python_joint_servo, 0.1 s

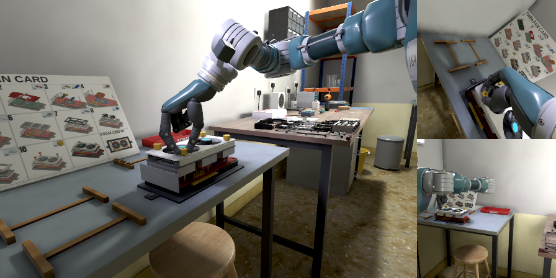R joints 81 31 -90 122 45 -77 73, 465 54 98, 0 2 -100, 92 39 1, 7, tips 8 35 123, 23 56 124, 9 59 125, -10 43 56, -22 42 51. Torso joints 601. Base. Camera 206 418 213, 47 -86 -22, -88 -47 -3
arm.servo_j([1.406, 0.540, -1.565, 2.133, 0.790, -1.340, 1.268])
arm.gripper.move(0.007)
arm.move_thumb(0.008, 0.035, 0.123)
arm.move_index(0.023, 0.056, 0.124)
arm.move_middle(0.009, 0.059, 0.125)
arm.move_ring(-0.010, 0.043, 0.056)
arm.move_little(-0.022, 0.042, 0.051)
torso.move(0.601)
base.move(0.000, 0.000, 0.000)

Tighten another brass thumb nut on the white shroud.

arm.servo_j([1.409, 0.537, -1.563, 2.130, 0.796, -1.347, 1.268])
arm.gripper.move(0.000)
arm.move_thumb(0.024, 0.064, 0.111)
arm.move_index(0.021, 0.046, 0.120)
arm.move_middle(0.006, 0.043, 0.117)
